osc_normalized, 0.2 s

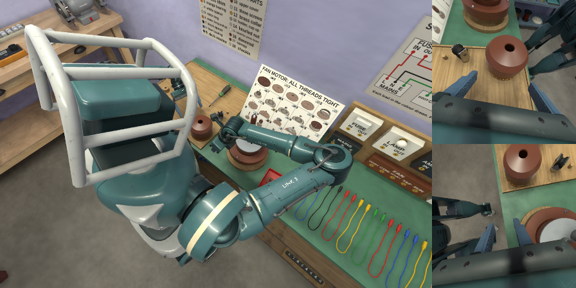R 308 26 178, -3 37 -93, 100 6 -1, 40. L 409 309 103, -17 -69 -71, -97 23 0, 110. Base. Camera -10 -288 928, 36 37 -85, 67 -74 -3

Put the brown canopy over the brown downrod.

[-0.007, 0.227, -0.049, -0.018, -0.006, -0.057, -0.46, 0.000, 0.000, 0.000, -0.005, 0.004, 0.003, -1.00, 0.000, 0.000, 0.000]
